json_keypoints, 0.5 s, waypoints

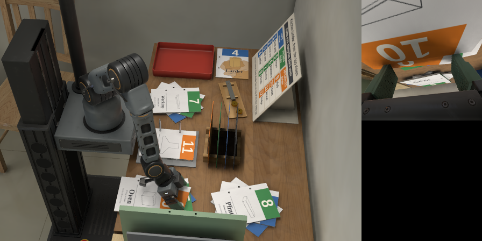R 367 -252 37, 47 0 -88, 1 100 0, 94. Base. Camera 458 -1237 1464, -6 69 -73, 100 9 0
{"arm": {"points": [310.5, -251.9, 142.5, 367.0, -309.0, 36.6, 367.9, -195.0, 37.0]}, "base": [0.0, 0.0, 0.000]}

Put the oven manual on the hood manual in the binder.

{"arm": {"points": [294.6, -250.1, 166.8, 350.5, -307.1, 60.5, 351.4, -193.1, 61.0]}, "base": [0.1, 0.0, 0.000]}
